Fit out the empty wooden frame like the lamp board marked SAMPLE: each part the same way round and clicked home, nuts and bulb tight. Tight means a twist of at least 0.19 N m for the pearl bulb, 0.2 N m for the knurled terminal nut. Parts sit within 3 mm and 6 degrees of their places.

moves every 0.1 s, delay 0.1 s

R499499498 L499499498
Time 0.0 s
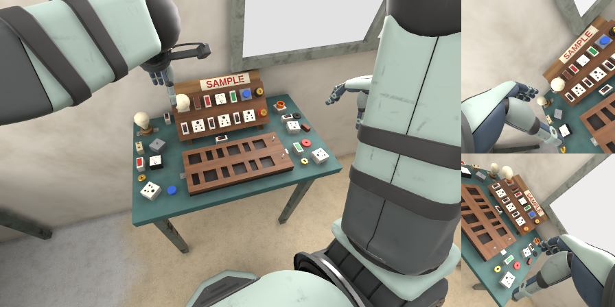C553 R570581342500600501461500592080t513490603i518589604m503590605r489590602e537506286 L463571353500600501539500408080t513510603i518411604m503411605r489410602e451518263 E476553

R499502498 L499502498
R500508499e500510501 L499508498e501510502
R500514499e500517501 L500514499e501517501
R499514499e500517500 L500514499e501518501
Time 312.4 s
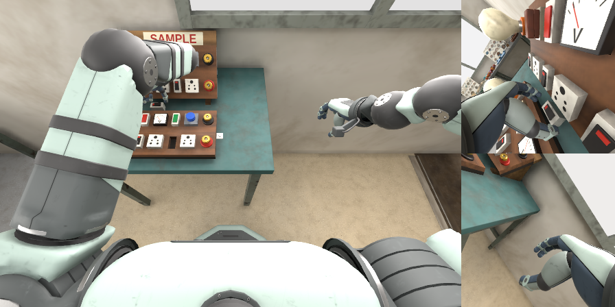C563 R568617331501600499483501599049t512508604i520570605m505570605r492534555e618548260 L436629367501600501600499501060t513497604i520424605m505424605r492466555e462547307 E500563

hold
hold
hold
L499502499t500496500i500504500m500504500
L499506499t500494500i500505500m500505500
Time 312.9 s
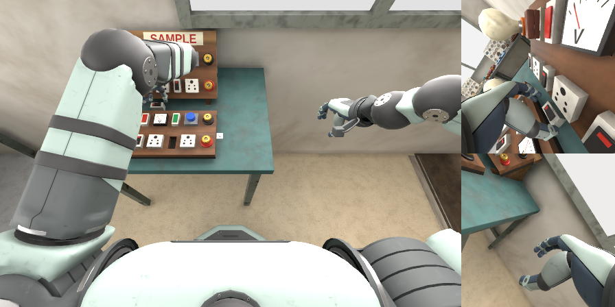C563 R568617331501600499483501599049t512508604i520570605m505570605r492534555e618548260 L436629368501600501600499501060t513497604i520424605m505424605r492466555e461547307 E500563

L499510499i500505500m500505500
L499511499500499500500t500495500i500505500m500505500
L499509499t500495500i500505500m500505500
L499506499t500495500i500505500m500505500
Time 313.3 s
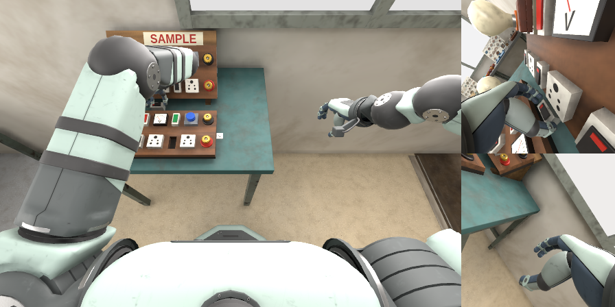C563 R568617331501600499483501599049t512508604i520570605m505570605r492534555e618548260 L436634368501600500600499502046t513490604i520432605m505432605r492466555e462551308 E500563

L499502499t500496500i500505500m500505500
Lt500501500i500505500m500505500
Lt500496500i500502500m500502500
Lt501485498i499505499m500505498r500500498
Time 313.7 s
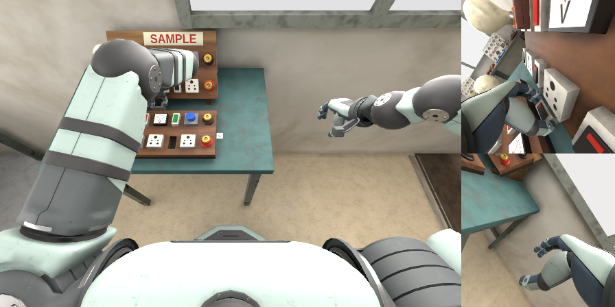C563 R568617331501600499483501599049t512508604i520570605m505570605r492534555e618548260 L436634368500600501600499502042t513490604i520435605m505435605r492466555e462551308 E500563

Lt502475495i499508498m500508497
Lt502474494i499510498m500510497r500500497
L499497498500501500500t502475494i499513498m499512497
L500485498500504500500m499513497r500500498
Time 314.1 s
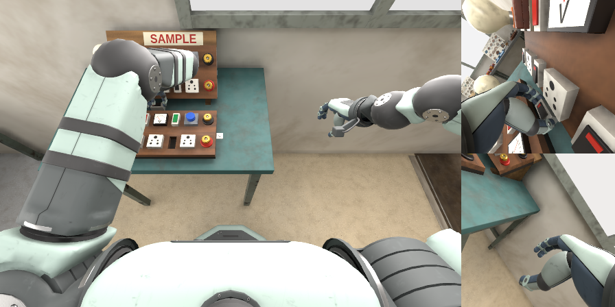C563 R568617331501600499483501599049t512508604i520570605m505570605r492534555e618548260 L436634368501600501600499501038t513486604i520435605m506435605r492466553e461551308 E500563

L503473498500509500500r500500498
L507468494500520500500m500512497r500500498
L512471489500531500500
L514478484500536499500r500500498
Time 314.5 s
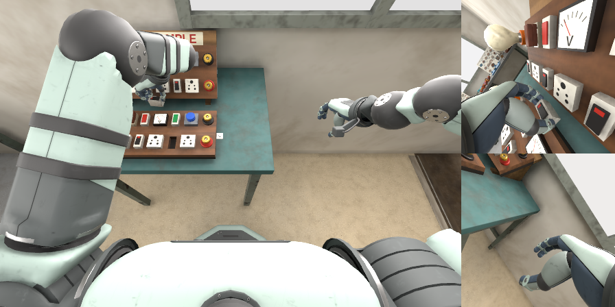C563 R568617331501600499483501599049t512508604i520570605m505570605r492534555e618548260 L439622366500600500596500473038t513486604i520435605m505435605r492466550e460534301 E500563

L515486480500537499500
L515492475500537500500
L515496470500537500500r500499499
L515498465500537499500
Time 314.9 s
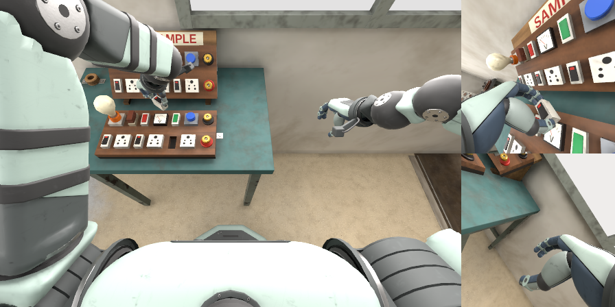C563 R568617331501600499483501599049t512508604i520570605m505570605r492534555e618548260 L446618356500600501567501426038t513486604i520435605m505435605r492466548e455518291 E500563

L514500460500537499500
L514503456500536500500
L513507454500535500500t501475494r500499499
L511510460500529499500
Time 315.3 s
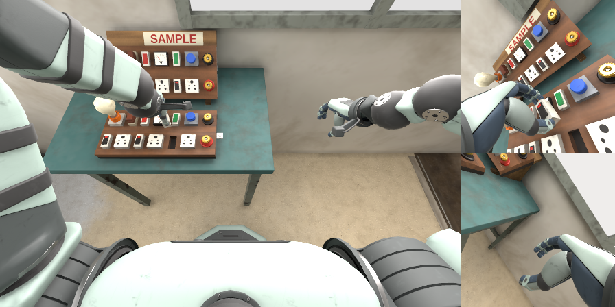C563 R568617331501600499483501599049t512508604i520570605m505570605r492534555e618548260 L452619341500600501526501403038t513486604i520435605m505435605r492465548e449511284 E500563

L508511468500522499500
L504511481500513500500
L501510492
L500506498
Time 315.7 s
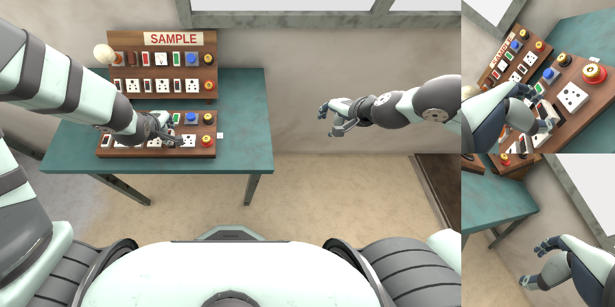C563 R569617331501600499483501599049t512508604i520570605m505570605r492534555e619548261 L455624330500600502498502400038t512486604i520436605m505435605r492464547e439510282 E500563

hold
hold
hold
L499502498
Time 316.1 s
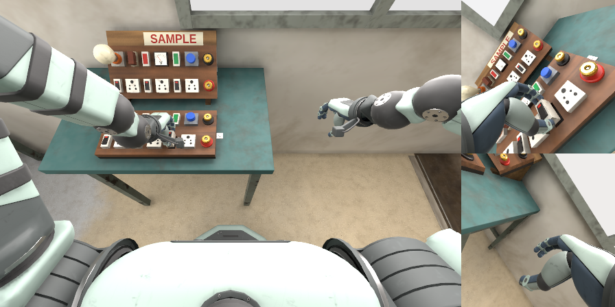C563 R569617331501600499483501599049t512508604i520570605m505570605r492534555e618548260 L455625329500600501499501400038t512486604i520436605m505435605r492464547e439511284 E500563

L500505498500500501500
L500506499
L500505500
L499504499
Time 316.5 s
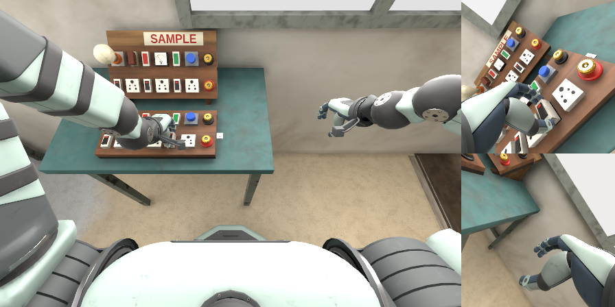C563 R568617331501600499483501599049t512508604i520570605m505570605r492534555e618548260 L455627329499600501499501400038t512486604i520436605m505435605r492464547e441513286 E500563

L499502498
hold
L499500499
hold
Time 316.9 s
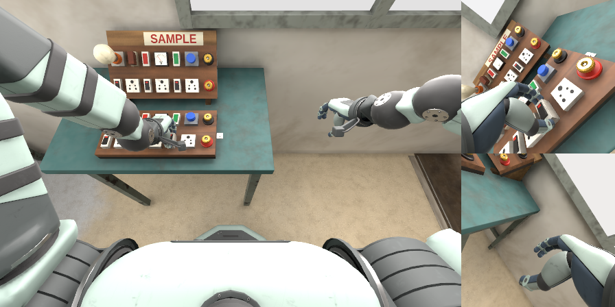C563 R569617331501600499483501599049t512508604i520570605m505570605r492534555e618548260 L455628329499600501499501400038t512486604i520435605m505435605r492464547e441514286 E500563

hold
L499502499499495501500t503471492i499515497m499514496
L499505499499490502500t505461485i498520495m499519493
L500507498499491502500t505459484i498521495m499520493
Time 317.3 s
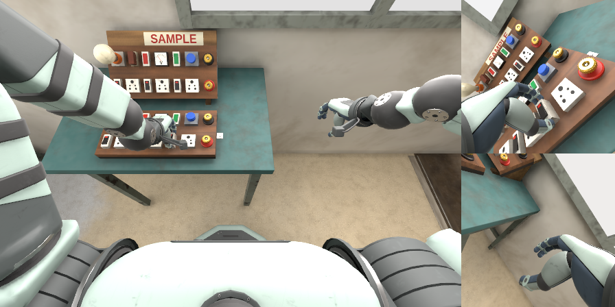C563 R569617331501600499483501599049t512508604i520570605m505570605r492534555e619548260 L455628329499600501503501400038t512486604i520436605m505435605r492464547e443514287 E500563

L499508498499494501500t506458482i498522494m499522492
L497508498499496500500t508458483
L497508498
L498507498
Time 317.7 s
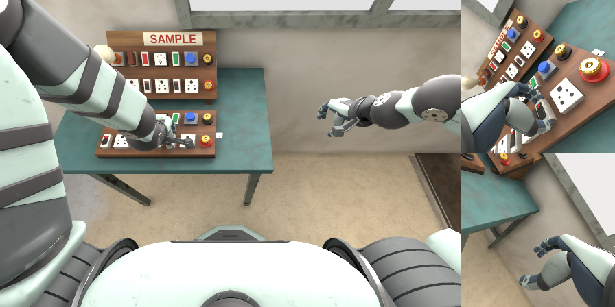C563 R568617331501600499483501599049t512508604i520570605m505570605r492534555e618548261 L455630330498600500511501401037t509486604i521437605m505435605r492464547e449515288 E500563

L498508497
L498511497t510458482
L497512497498499500500
L497513497t508458482
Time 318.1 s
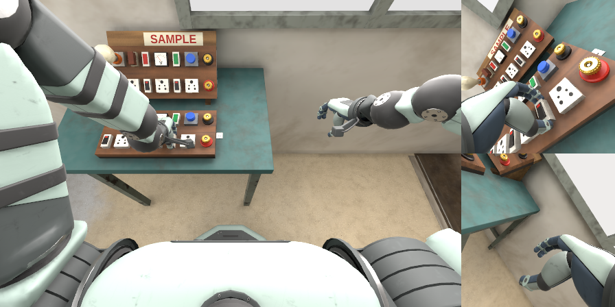C563 R568617331501600500483501599049t512508604i520570605m505570605r492534555e618548261 L455630330498600501511501401037t509486604i521437605m505435605r492464547e450516289 E500563

L497515496
L497514496
L497513497498500500500
L497510496
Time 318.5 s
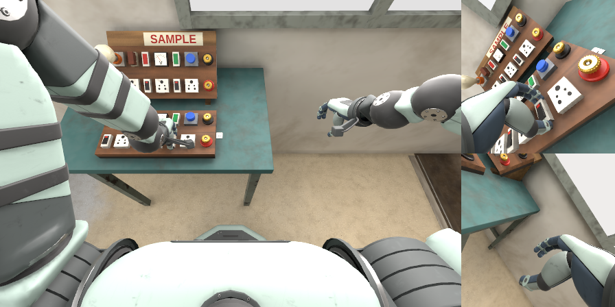C563 R568617332501600500483501599049t512508604i520570605m505570605r492534555e618548262 L455632330498600501511501401037t508486604i521437605m505435605r492464547e450517291 E500563

hold
L497509496498501500500t506467489i498516496m500517495
L497504497499507499500t502488498i499506499m500506499
L497499497500513497500t500501500i500499500m499500500
L497499497501511498500m499499500
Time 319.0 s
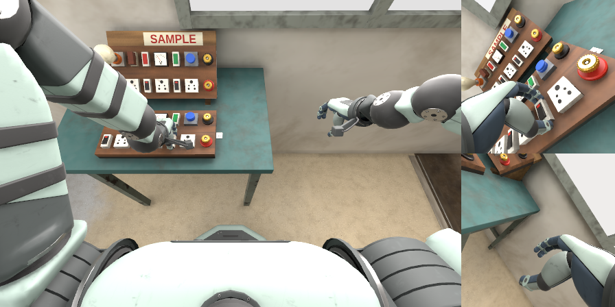C563 R568617331501600499483501599049t512508604i520570605m505570605r492534555e618548261 L455631330498600500507501400038t510487604i521436605m505435605r492464547e447516290 E500563

Lm500499500
L500499498500501500500t498500500i500501500m500499500
L500497498t499502500i500499500m500497500
L494489498t500507500i500495500m500493500r500501502
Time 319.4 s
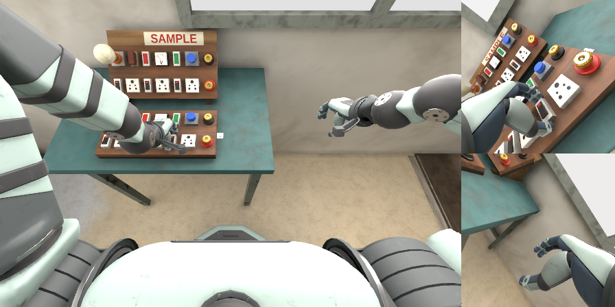C563 R569617331501600499483501599049t512508604i520570605m505570605r492534555e618548260 L455631329500600501498501400043t509489604i521433605m505433605r492464547e440516289 E500563

L486480497500501500500t502508500i499490500m500490500r500501504
L471475495500502500500t503509500i499488500m500490500r500501504
L456474494500503500500t503505500i499494500r500501505
L447477493500504499500i500499500m501498500r500501504
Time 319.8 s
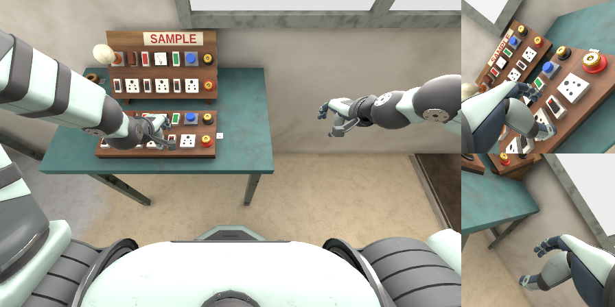C563 R568617331501600499483501599049t512508604i520570605m505570605r492534555e618548260 L448624328499600501496501400060t510496604i520424605m505424605r492465550e432511281 E500563

L444480492500504499500m501501500r500501504
L443483492500504500500t501500500i500501500m500502500
L443485492500504500500e477500464
L443486492500504500500e500494481
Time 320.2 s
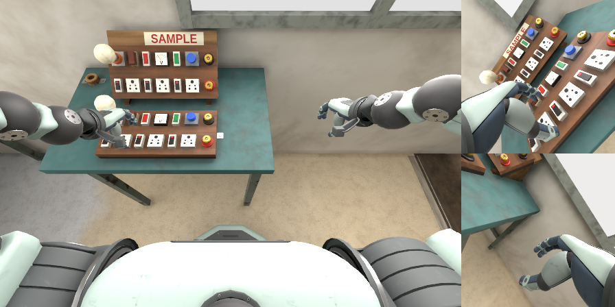C563 R569617331501600499483501599049t512508604i520570605m505570605r492534555e619548261 L425615326500600501491501400063t512499604i520423605m505422605r492467555e409510262 E500563

L442486492500504501500e510493496
L441488492500504501500e509497507
L442491492500504501500e504502516
L450494492500503500500e499507518
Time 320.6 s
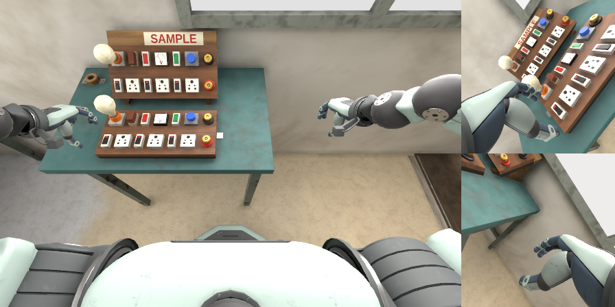C563 R569617331501600499483501599049t512508604i520570605m505570605r492534555e618548261 L397609323500600501484501401063t513498604i520423605m505423605r492467556e410508259 E500563

L460497494500502500500e495509517
L474501495500502500500e494509513
L486502497e496507509
L495502498e498504505
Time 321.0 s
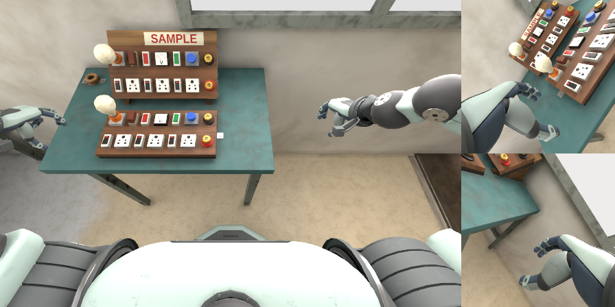C563 R569617331501600499483501599049t512508604i520570605m505570605r492534555e619548261 L383608321500600501480501402063t513498604i520423605m505423605r492467556e409511264 E500563

hold
hold
hold
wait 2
L502499500
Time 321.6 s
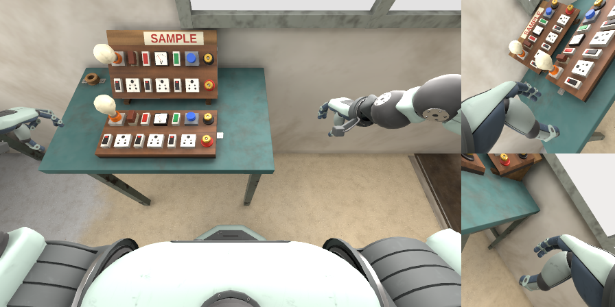C563 R569617331501600499483501599049t512508604i520570605m505570605r492534555e619548261 L381608321500600501480501402063t513498604i520423605m505423605r492467556e408512265 E500563

hold
hold
hold
hold
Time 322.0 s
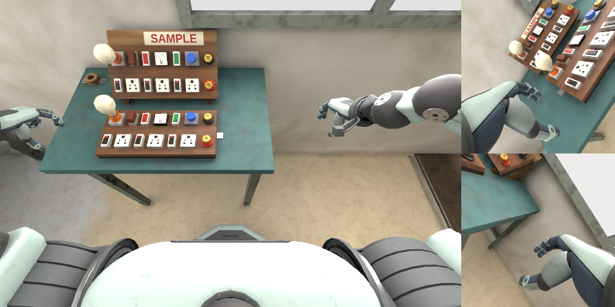C563 R569617331501600499483501599049t512508604i520570605m505570605r492534555e619548261 L382608321500600501480501402063t513498604i520423605m505423605r492467556e408511265 E500563

hold
hold
hold
hold
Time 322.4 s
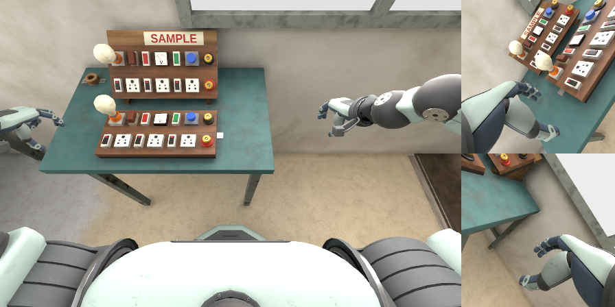C563 R569617331501600499483501599049t512508604i520570605m505570605r492534555e619548261 L382608321500600501480501402063t513498604i520423605m505423605r492467556e408511265 E500563

hold
hold
hold
hold
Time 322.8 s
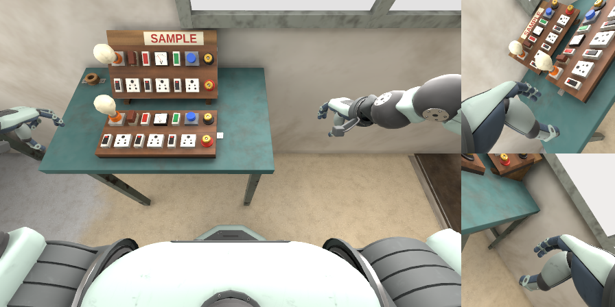C563 R569617331501600499483501599049t512508604i520570605m505570605r492534555e619548261 L382608321500600501480501402063t513498604i520423605m505423605r492467556e408511265 E500563

done
